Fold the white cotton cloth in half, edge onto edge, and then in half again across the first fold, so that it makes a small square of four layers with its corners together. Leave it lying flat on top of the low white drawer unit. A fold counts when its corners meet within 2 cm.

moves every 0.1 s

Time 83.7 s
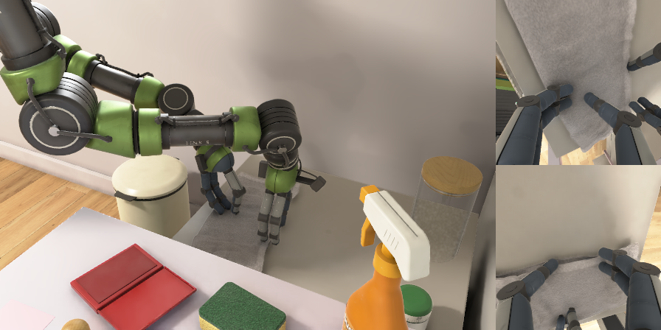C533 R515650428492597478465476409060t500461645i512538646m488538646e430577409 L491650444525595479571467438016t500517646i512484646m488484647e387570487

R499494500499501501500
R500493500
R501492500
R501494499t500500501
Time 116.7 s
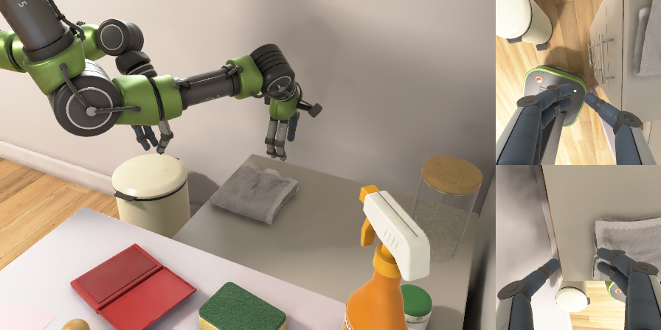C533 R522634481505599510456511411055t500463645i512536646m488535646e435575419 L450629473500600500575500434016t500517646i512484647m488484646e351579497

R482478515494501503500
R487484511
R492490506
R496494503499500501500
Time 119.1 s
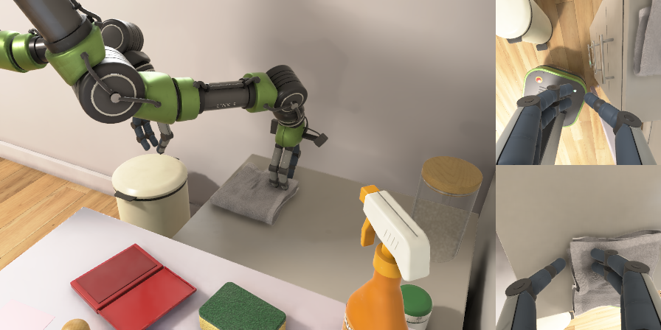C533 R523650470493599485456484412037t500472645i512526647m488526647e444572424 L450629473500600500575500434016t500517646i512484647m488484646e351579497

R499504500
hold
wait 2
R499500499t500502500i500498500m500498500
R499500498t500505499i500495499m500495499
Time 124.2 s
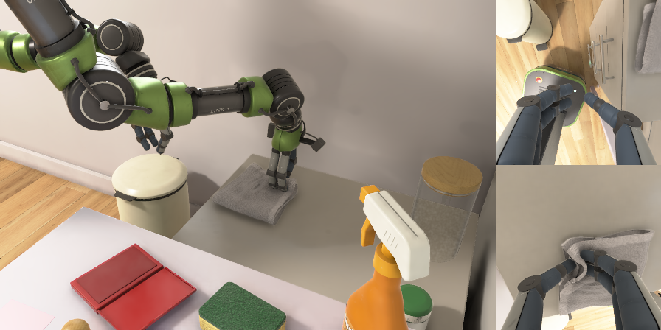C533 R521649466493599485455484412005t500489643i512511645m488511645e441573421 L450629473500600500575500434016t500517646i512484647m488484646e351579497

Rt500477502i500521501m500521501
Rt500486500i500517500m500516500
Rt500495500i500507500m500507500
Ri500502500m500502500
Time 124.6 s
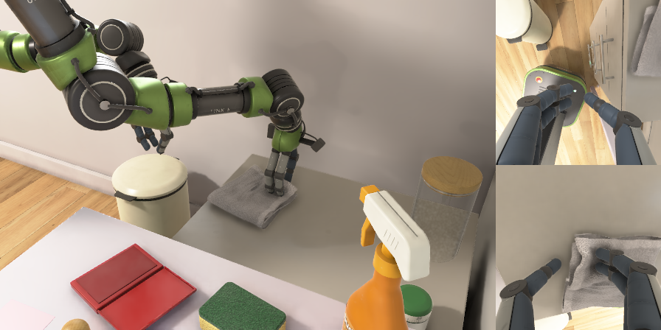C533 R521650466493599485455484412051t500466645i512534646m488533646e441573421 L450629473500600500575500434016t500517646i512484647m488484646e351579497

Ri500499500
R500499501
R500500502
R501500503
R501500503
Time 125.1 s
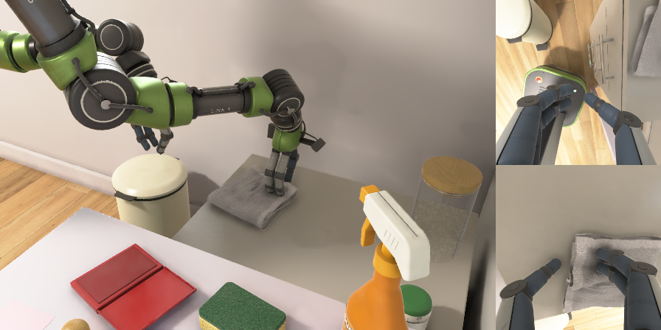C533 R521650466492599485455483412051t500466645i512534646m488533646e441573421 L450629473500600500575500434016t500517646i512484647m488484646e351579497

R501499504
R501499504
R502500504
R502500504
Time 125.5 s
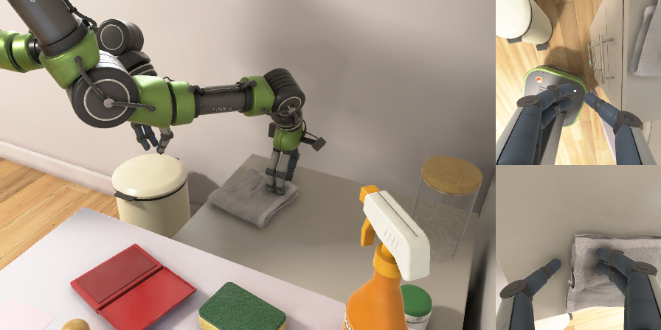C533 R521650467493599485455483412051t500466645i512534646m488533646e442573422 L450629473500600500575500434016t500517646i512484647m488484646e351579497

R501498503
R500495503
R500490503
R499486503501500499500
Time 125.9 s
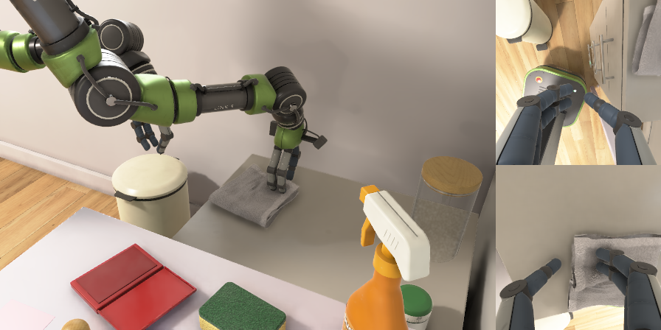C533 R522649468493599485455484412051t500466645i512534646m488533646e443572422 L450629473500600500575500434016t500517646i512484647m488484646e351579497

R498483503503500498500
R495482502506500497500
R493483502509500496500
R491484501510500495500
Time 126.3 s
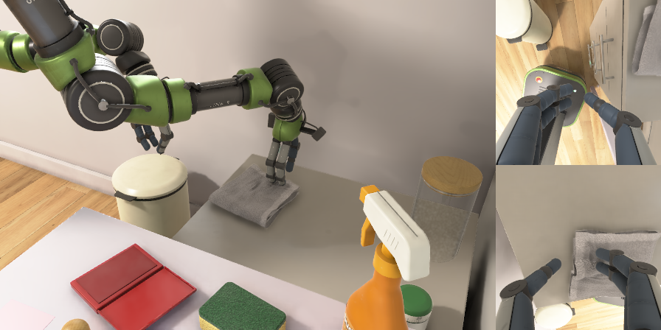C533 R521644469495599490455489411051t500466645i512534646m488533646e439574420 L450629473500600500575500434016t500517646i512484647m488484646e351579497

R492487500510500495500
R493490500507500496500
hold
R497497500502500499500
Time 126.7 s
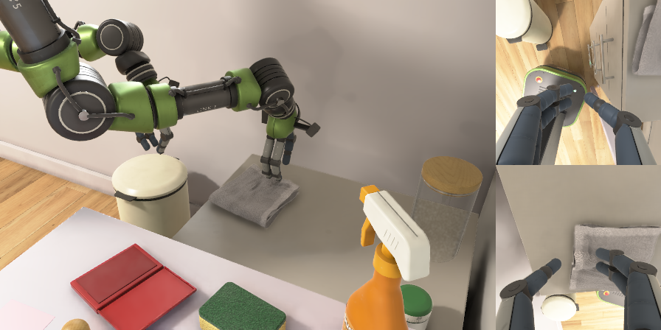C533 R519641470500600499455499411051t500466645i512534646m488533646e434576417 L450629473500600500575500434016t500517646i512484647m488484646e351579497

R499499500
hold
hold
R499499499 L505500498499500499500
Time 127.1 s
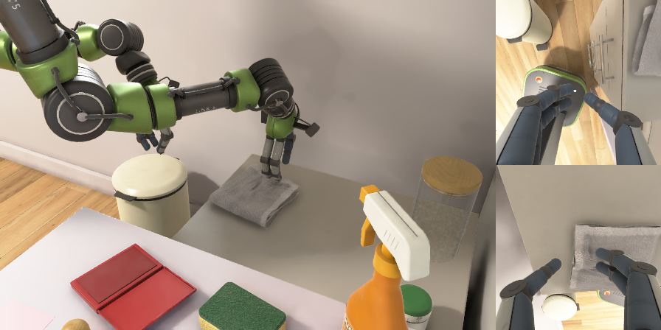C533 R519641470500600500455500411051t500466645i512534646m488533646e433576417 L450629473500600500575500434016t500517646i512484647m488484646e351579497

R500499497500499500500 L512501496497499498500
R500498493498499501500 L526502492495499496500
R500498489497499502500 L537503488494500494500
R501498487496500502500 L547504484493500492500
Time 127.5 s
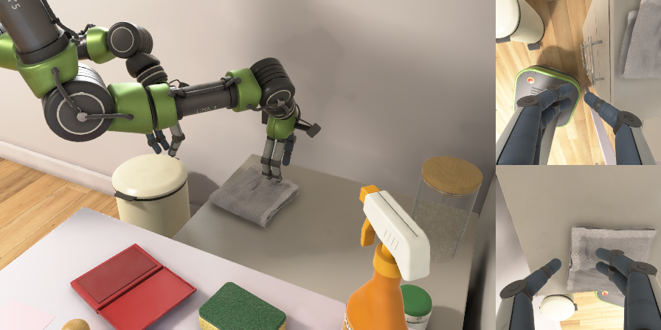C533 R519640467499600498456498410051t500466645i512534646m488533646e434576417 L458630470505600495575494434016t500517646i512484647m488484646e355579496

R501498485496500502500 L552505483492500491500
R501498484495500502500 L554505482492500490500
R501498484495500502500 L555506482492500490500
R501498485495500502500 L555507482492500490500
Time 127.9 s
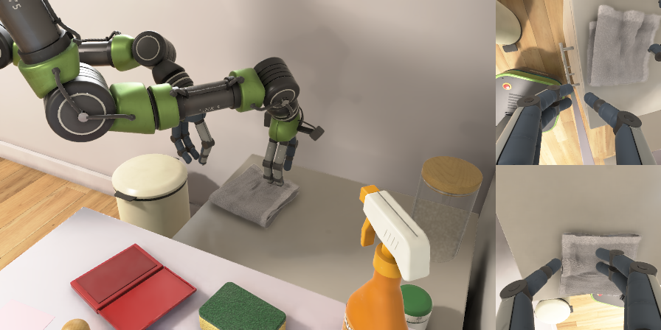C533 R520640462497600493456492411051t500466645i512534646m488533646e435576416 L475632464514598487574481435016t500517646i512484647m488484646e367577494

R501499485494500503500 L554509482492500490500
R501503485494500503500 L551513484493499491500
R501507486494500503500 L545518486494499492500
R501509489494500503500 L533520489
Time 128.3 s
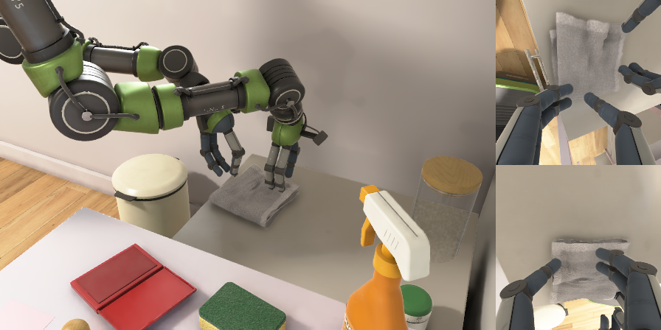C533 R520641458494599487456485411051t500466645i512534646m488533646e436575416 L492636459523595480572470438016t500517646i512484647m488484646e380574493

R501509493495500502500 L521519493
R500506496 L510513497499500498500
R499503499
hold
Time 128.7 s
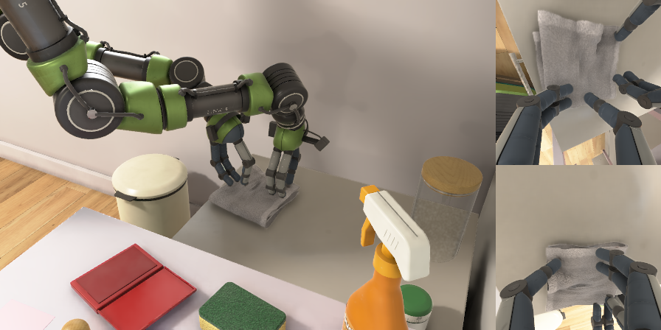C533 R521644456492598483456482412051t500466645i512534646m488533646e438575417 L496640457524595478571467438016t500517646i512484647m488484646e386571492

hold
R499499500 L499499500
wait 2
R499501500
R499503500 L499499500
R499505500
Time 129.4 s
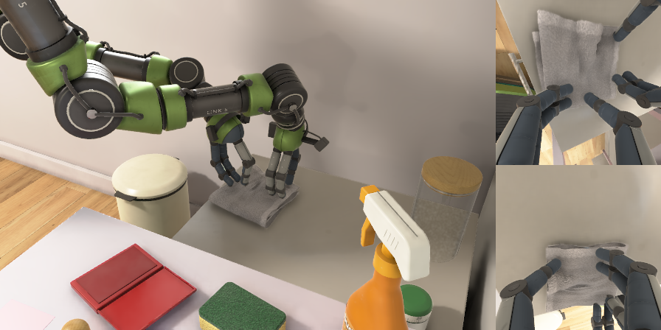C533 R520644456492598483456481412051t500466645i512534646m488533646e438575417 L496640457525594478571467438016t500517646i512484647m488484646e386571492

R500506500
R499506500
R499506500
R499505500
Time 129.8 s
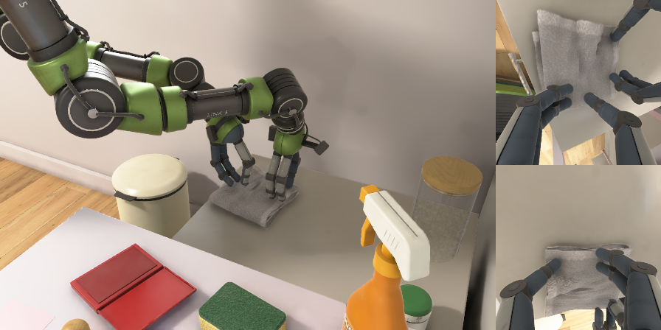C533 R521646456492598483456482412051t500466645i512534646m488533646e438575417 L496641457525594478571467438016t500517646i512484647m488484646e387571492

R499506500
R499506500
R499506500
R499504500499500500500
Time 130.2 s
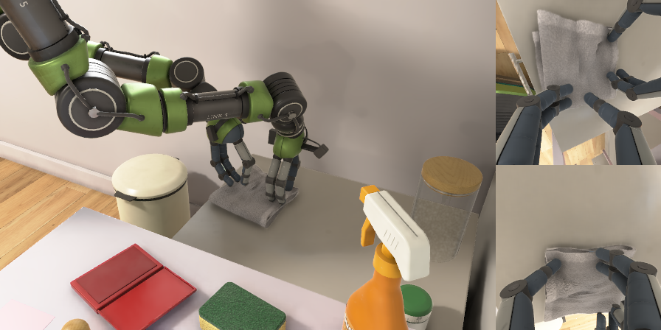C533 R521648456492598483456482412051t500466645i512534646m488533646e439575417 L496640457525594478571467438016t500517646i512484647m488484646e387571492

hold
hold
hold
L499503500
